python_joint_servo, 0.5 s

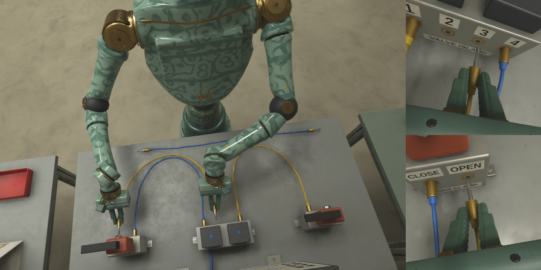R joints 19 36 -18 87 42 -66 -148, 551 -389 72, 64 -7 -77, 1 -99 10, 14. L joints 60 7 -91 73 41 -72 -73, 553 -23 71, 64 -11 -76, -1 -99 13, 15. Torso joints 474. Base. Camera 707 -40 1083, -41 1 -91, 13 99 -5
right.servo_j([0.326, 0.635, -0.314, 1.527, 0.734, -1.150, -2.577])
right.gripper.move(0.014)
left.servo_j([1.052, 0.122, -1.582, 1.273, 0.707, -1.250, -1.278])
left.gripper.move(0.015)
torso.move(0.474)
base.move(0.000, 0.000, 0.000)

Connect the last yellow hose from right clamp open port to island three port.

right.servo_j([0.379, 0.595, -0.341, 1.415, 0.704, -1.087, -2.625])
right.gripper.move(0.000)
left.servo_j([1.052, 0.073, -1.593, 1.130, 0.697, -1.138, -1.347])
left.gripper.move(0.000)
